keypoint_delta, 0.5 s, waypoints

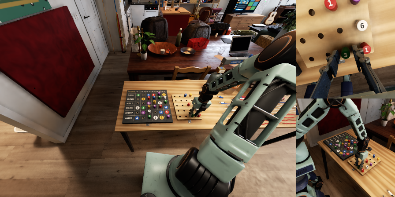R 360 683 408, 0 100 0, 100 0 3, 36. Base. Camera 1535, 0 77 64, 100 0 0

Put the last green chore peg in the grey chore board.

R500500500524500501476500499 B500500500
